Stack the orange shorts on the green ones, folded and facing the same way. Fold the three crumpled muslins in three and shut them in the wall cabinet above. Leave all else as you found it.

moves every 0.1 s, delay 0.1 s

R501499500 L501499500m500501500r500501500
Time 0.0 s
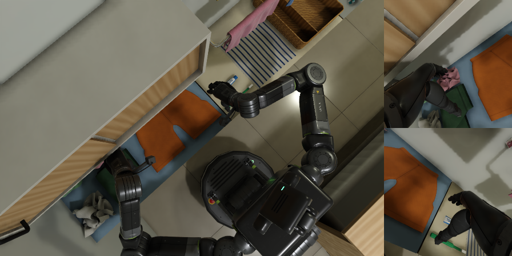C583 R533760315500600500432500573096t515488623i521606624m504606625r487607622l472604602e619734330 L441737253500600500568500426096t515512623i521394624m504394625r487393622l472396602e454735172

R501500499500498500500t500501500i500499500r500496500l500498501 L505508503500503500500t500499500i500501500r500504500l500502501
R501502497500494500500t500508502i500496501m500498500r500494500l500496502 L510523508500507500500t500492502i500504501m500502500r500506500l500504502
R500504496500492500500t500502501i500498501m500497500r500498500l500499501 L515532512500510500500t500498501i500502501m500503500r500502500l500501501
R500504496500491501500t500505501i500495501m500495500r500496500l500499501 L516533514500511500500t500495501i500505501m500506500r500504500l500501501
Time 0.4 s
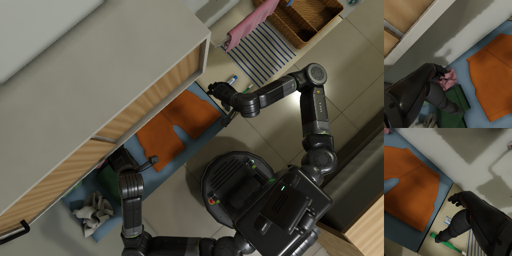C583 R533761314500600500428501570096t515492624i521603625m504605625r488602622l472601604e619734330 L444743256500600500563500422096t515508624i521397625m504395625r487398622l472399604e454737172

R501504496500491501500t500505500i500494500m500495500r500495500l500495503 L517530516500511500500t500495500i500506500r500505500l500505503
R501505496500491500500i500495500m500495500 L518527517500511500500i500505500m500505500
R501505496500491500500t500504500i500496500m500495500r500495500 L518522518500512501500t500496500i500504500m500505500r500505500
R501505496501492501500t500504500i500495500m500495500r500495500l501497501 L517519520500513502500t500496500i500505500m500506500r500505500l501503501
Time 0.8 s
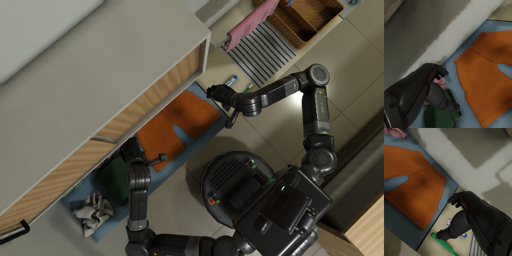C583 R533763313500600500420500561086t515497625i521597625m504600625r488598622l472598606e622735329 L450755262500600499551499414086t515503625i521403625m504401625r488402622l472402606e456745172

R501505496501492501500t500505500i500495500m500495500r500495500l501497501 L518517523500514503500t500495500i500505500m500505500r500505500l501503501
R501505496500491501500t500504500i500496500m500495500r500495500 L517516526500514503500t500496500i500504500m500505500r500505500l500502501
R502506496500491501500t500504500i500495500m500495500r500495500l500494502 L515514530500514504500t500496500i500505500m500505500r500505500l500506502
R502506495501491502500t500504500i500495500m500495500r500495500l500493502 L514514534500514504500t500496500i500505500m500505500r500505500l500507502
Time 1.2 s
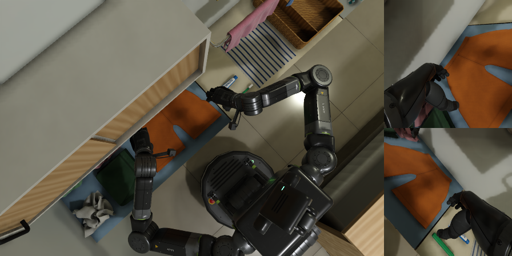C583 R533766311499600501413499549074t515503624i521591625m504592625r488590622l473594607e626736329 L458764273496600499530500405073t515497625i521409625m504409625r488410622l472406607e458749179

R501506495501491502500t500504500i500495500m500495500r500495500l500492501 L513512535500514503500t500496500i500505500m500505500r500505500l500508501
R501505495500492501500t500505500i500495500m500495500r500495500 L512511536500514503500t500495500i500505500m500505500r500505500l500505500
R502505496500492501500t500504500i500495500m500495500r500495500l500495500 L512509537500514504500i500505500m500505500r500505500l500505500
R502505496501492502500t500504500i500495500m500495500r500495500l500496500 L512508537500514504500t500496500i500505500m500505500r500505500l500504500
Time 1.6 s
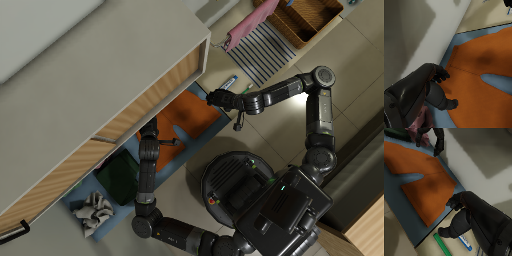C583 R533769310497600501407497537062t515508625i521584625m504586625r488584622l473584609e629738328 L463769289491600500509501400061t515492625i521416625m504415625r488416621l473416609e460751191

R502506495501491502500t500504500i500495500m500495500r500495500l500496500 L512507536500514504500t500496500i500505500m500505500r500505500l500504500
R502505495500492501500t500504500i500495500m500495500r500495500l500497500 L512507535500513503500t500496500i500505500m500505500r500505500l500503500
R502505495500492501500t500504500m500495500 L512505534500513503500t500496500m500504500r500503500
R501505495500493501500t500504500i500498500m500496500 L512505534500512504500t500496500i500502500m500503500r500502500
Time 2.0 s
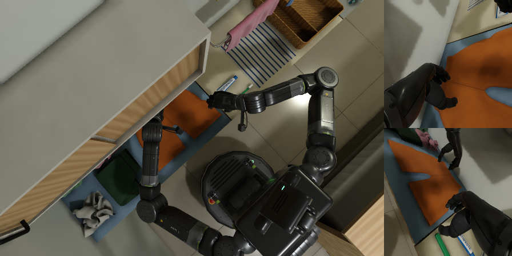C583 R534771308495600501403494525051t515513624i521578625m504580625r488578622l473579609e633739327 L468773305486599501489499401050t515487624i521422625m504422625r488422622l473421609e465750205

R502504496500493501500t500504500m500497500 L511504534500512504500t500499500m500501500
R502504496500493501500t500505500i500496500l500499500 L511504535500512504500t500494500i500504500m500502500l500501500
R502504496500493501500t500502500i500499500 L510503535500512504500t500498500i500501500m500501500
R502504495500493501500t500503500i500498500m500499500r500499500 L511502535500512504500t500496500i500502500m500501500r500501500
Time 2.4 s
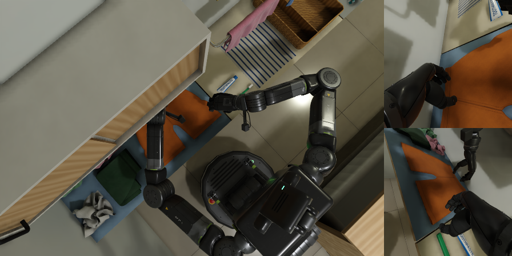C583 R534774307493600501401493515042t515518624i521574625m504576625r488577622l473579609e636739327 L472775320481598503471497404043t515483625i521426625m504424625r488423622l473422609e472747219

R502504495500493501500t499500500i500501500 L510501535500511503500t500499500i500499500
R502504495501493501500 L510501535500511503500e531475537
R501502496501495501500t500499500 L507500526501509503500e525477528
R501500497500498501500 L503498511
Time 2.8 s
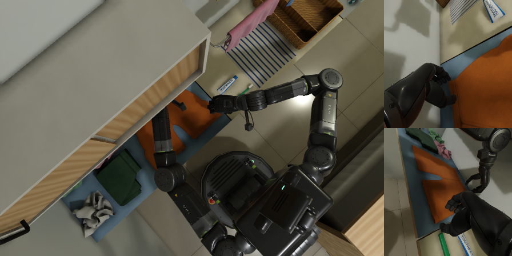C583 R535776305492600501400492505042t515518625i521575625m504575625r488576622l473578609e638740326 L476776336477597505456494411042t515481625i521425625m504425625r488424622l472422609e483738235

hold
R499499498
hold
hold
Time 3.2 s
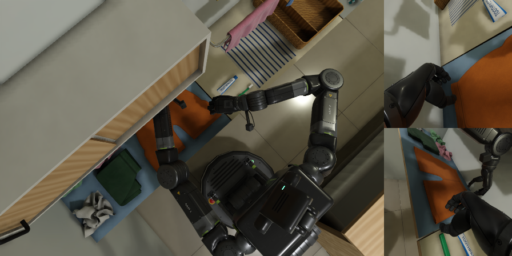C583 R535776305491600500400491504042t515518625i521575625m504575625r488576622l473578609e638740326 L476776337476597507454495411042t515481625i521425625m504425625r488424622l472422609e486736238

L500498498
R501498498 L500497497
hold
hold
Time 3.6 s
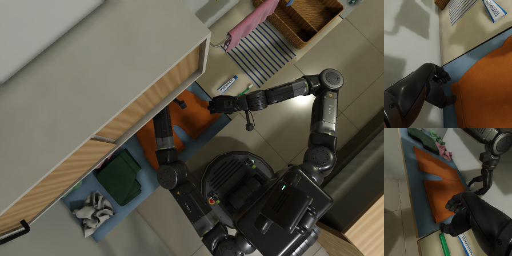C583 R535776305491600500400491504042t515518625i521575625m504575625r488576622l473578609e638740326 L476776337476597507454495411042t515481625i521425625m504425625r488424622l472422609e486736238

hold
R499506501500500501500 L500506502499503500500
R498512502500500502500 L500512504498505500500e515490514
R498514502500500503500 L500514505497506500500e522486518
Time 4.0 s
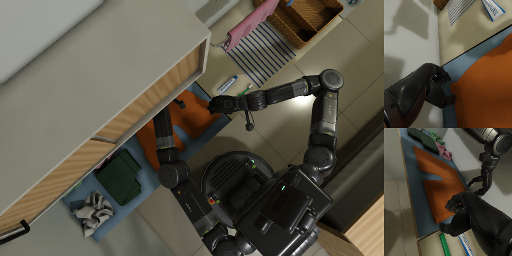C583 R535778305490600500401490504042t515518625i521575625m504575625r488576622l473578609e639740325 L476778338476597506452494413042t515481625i521425625m504425625r488424622l472422609e487735238

R499512502501500504500 L499510503498505500500e524486517
R500510500 L500509500499503500500e518492512
R500508499 L500507498e510496506
R499507498 L500508497e506500503
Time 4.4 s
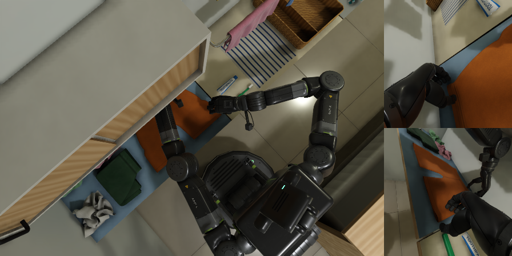C583 R534783306486599501401486504042t515518625i521575625m504575625r488576622l473578609e641742324 L476783339477597505447491416042t515481625i521425625m504425625r488424622l472422609e495730245

R499507499 L500507498e505501503
R500506499 L501506498e505501503
R500504499 L501504498e504500503
Le503500502
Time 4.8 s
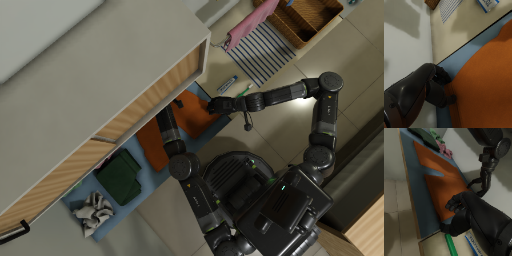C583 R534786306486599501401486504042t515518624i521575625m504575625r488576622l473578609e641744324 L476786340477597505447492416041t515481625i521426625m504425625r488424622l472422609e497731246

hold
R500502499
Li501498500
Rt500503500i500498500m500498500r500498500l500497500 Lt500498500i501501500m500502500r500502500l500503500
R499502499t500504500m500499500r500494500l500493500 L499502497t500496499m500501500r500506500l500506500
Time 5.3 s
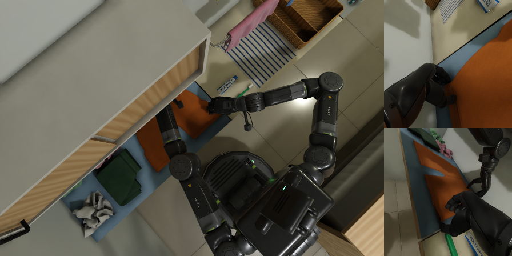C583 R534786306486599501401486504042t515518624i521575625m504575625r488576622l473578609e641744324 L476786340477597506447492416041t515481625i520426625m504425625r488424622l472422609e497730246

R498502499500500499500t501510498i500495499m500498499r500494500 L499502496t500490499i500504500m500502500l500506500
Rt502520496i500490498m500495499r500495500l500496500 L499502495500500499500t501483496i500509499m500504499r500504500l500504500
R497501499500500499500t502520495i500490498m500495499l500498500 L498502495t501483496i500511498m500505499r500502500l500502500
R497499498500500499500t502522493i500488497m500492498r500497500l500497500 L497501495t502480493i500514497m500508498r500503500l500503500
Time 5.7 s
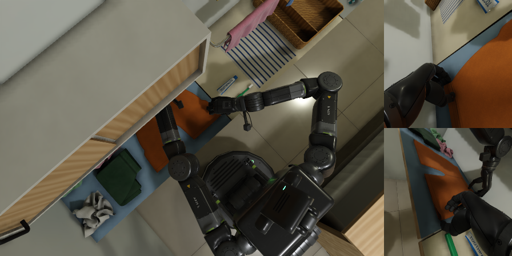C583 R534787306488599501401488504028t516528623i521569624m504572624r488570622l472571609e640744324 L476786339477597506447493416028t516471623i520429625m504427625r488430622l472428609e495732244

R498498499500500499500t501518493i500489497m500492498r500496500l500496500 L498500495500500499500i500511498m500507499r500504500l500504500
R499499499500500499500t501512496i500491498m500493499r500495500l500495500 Lt501489496i500508498m500506499r500505500l500505500
R499499499500500499500i499492498m500495500r500495500l500495500 L499498496500500499500t500492498i500507498m500505499r500505500l500505500
R498499499500500498500t501507498i499491498m500495500r500496500l500496500 L500498496500500499500i500508498m500504499r500504500l500504500e496498498
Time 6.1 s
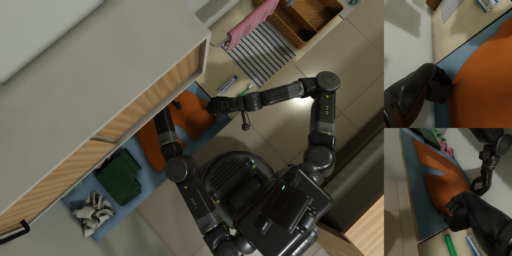C583 R533787306489599500401489504000t517546618i521560623m504563623r488565622l472567609e638744324 L475787338479598506447494416002t517455618i521440623m504436623r488435622l472433609e493733243

R498498499t501509497i499490497m500495499r500496500l500496500 L500498496501500499500t499498500i500505499m500502500r500503500l500503500
R498498498500500498500i500489497r500496500l500496500 L499499496t499504502i500503500m500500501r500503500l500503500
R498498498t501511496i500488497m500495499 L499499496501500499500t499503502m500501501r500503500
R498499499500500499500t501512495i500487496m500495499r500497500l500498500 L499499496t499501501i500504499l500502500
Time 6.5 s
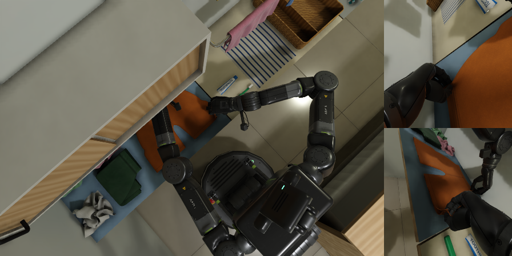C583 R532787307491600500400491504000t517546619i520560624m504560623r488560622l472562609e636744325 L475787338480598506447495416001t517455619i521440624m504438623r488439622l472437609e490733242

R498499499500500499500t501514494i499486495m500494499r500497500l500498500 L499499496500500499500t500498500i500504499m500502500r500502500l500502500
R498499499500500498500t502515493i499485494l500497500 L499499497500500498500m500502500
R498499499t502516493m500494498r500498500 L500499497t500497499
Rt502516492i499483494r500498500 L500499497i499504499r500501500l500501500
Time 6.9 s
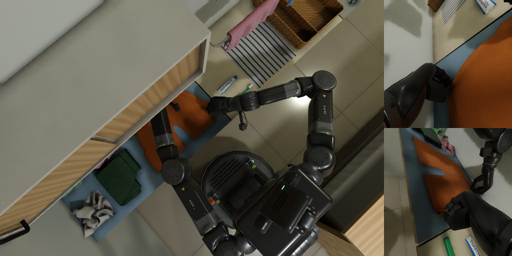C583 R531787306493600500400493504000t517546620i521560625m504558624r488556622l472559609e634745325 L474787337481598507447496416002t516457621i521441624m504439624r488442622l472440609e490733241

Rm501494497l501499500 Lt500497499m500502499
Rt502516492l501499500 Li500505499r500501500l500501500
Rt502517492m501493498r500499500
Rl500499500 Lt500496499r500501500
Ri500482493m500493497r500499500l500499500 Lm500502500l500501500
Rt502518491i500481493r500499500l500498500 Lt500495499i499505499
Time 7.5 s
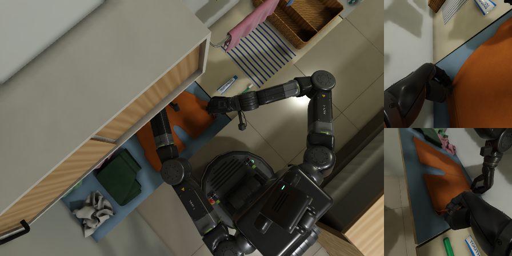C583 R531787306494600500400494504000t516547620i520560625m504557625r488554622l473556609e634745326 L474787337482598507447496416001t516457621i521442624m504440624r488444622l472442609e489733241

Rm500493497 L500499498501500500500t500494498m500503500r500501500
R500495498r500499500 L500496497502500500500t501491497i499507498m500504499l501501500
R499491498 L499494497503500499500t501489496i500509497r500502500l500502500e489498492
R499488498t502519491i499481493m500492497 L499492497503500499500t501492497i500508498l500502500
R499488498 L499491497503500499500t500494498i500507498
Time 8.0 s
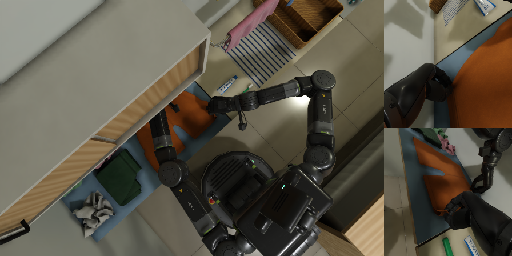C583 R531785306494600500400494504000t516546620i521560626m504557625r488552622l473554609e634744326 L474786337483598509446498416000t516457622i520442625m504442625r488445622l472443609e486733239

R499488498i500480492r500499500 L500491497504500499500r500501500
R499488498t503520490m501492496l500499500 L500492497504500499500l500501500
R499488498r500499500 L499492497503500499500m500503499
R499488498 L499492497503500499500
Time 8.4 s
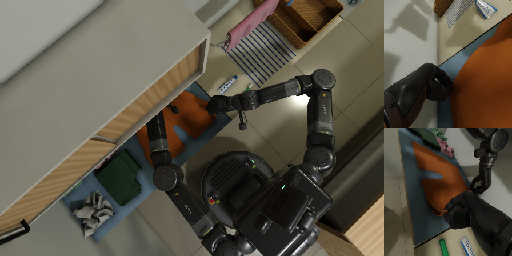C583 R531781306494600500400494504000t516547621i522560626m503556625r488552622l473554609e633742326 L474783336483598513446503416000t516457622i521442625m504442624r488446622l472444609e482733235

R499488498 L500491497504500499500
R499489498 L499492497504500499500
R500493498 Lr500501500
hold
